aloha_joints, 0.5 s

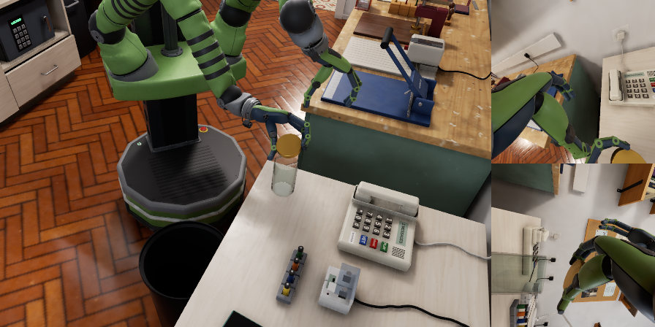R joints -38 57 -15 103 3 -60 -71, 767 103 915, 96 -14 -26, 22 91 34, 78, tips 15 -7 144, 23 85 144, 6 86 144. L joints -14 44 6 62 -60 89 104, 745 220 1028, 0 0 -100, -23 -97 0, 97, tips 15 15 143, 23 -96 144, 6 -97 144. Torso joints 371. Camera 1476 -348 1621, -67 31 -68, 39 92 4
[-0.243, 0.763, 0.103, 1.088, -1.040, 1.553, 1.807, 0.82, 0.015, 0.015, 0.143, 0.023, -0.096, 0.144, 0.006, -0.097, 0.144, -0.668, 0.993, -0.268, 1.799, 0.056, -1.040, -1.244, 0.66, 0.015, -0.007, 0.144, 0.023, 0.085, 0.144, 0.006, 0.086, 0.144, 0.371]

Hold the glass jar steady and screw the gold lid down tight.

[-0.306, 0.973, 0.051, 0.790, -0.943, 1.801, 2.026, 0.82, 0.015, 0.015, 0.143, 0.023, -0.096, 0.144, 0.006, -0.097, 0.144, -0.766, 1.112, -0.397, 1.778, 0.102, -1.101, -1.512, 0.53, 0.016, 0.001, 0.146, 0.022, 0.077, 0.144, 0.006, 0.081, 0.144, 0.371]
